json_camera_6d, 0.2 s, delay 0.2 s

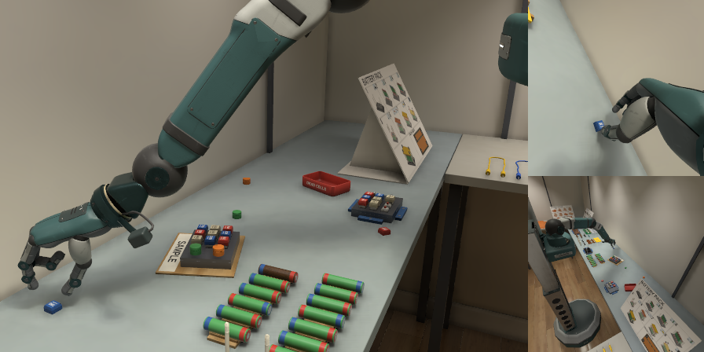R -311 158 731, -30 89 34, -94 -22 -25, 19, tips 15 23 124, 15 70 125, 6 44 74. Base. Camera 426, 1 -95 -31
{"arm": {"position": [-0.311, 0.158, 0.731], "rotation": [0.150, 0.397, -0.905, -0.943, -0.217, -0.251], "gripper": 0.019, "thumb": [0.015, 0.023, 0.124], "index": [0.015, 0.070, 0.125], "middle": [0.006, 0.044, 0.074]}, "base": [0.000, 0.000, 0.000]}

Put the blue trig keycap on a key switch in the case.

{"arm": {"position": [-0.310, 0.163, 0.731], "rotation": [0.428, 0.704, -0.566, -0.802, 0.007, -0.597], "gripper": 0.019, "thumb": [0.014, 0.023, 0.124], "index": [0.015, 0.070, 0.125], "middle": [0.006, 0.044, 0.074]}, "base": [0.000, 0.000, 0.000]}
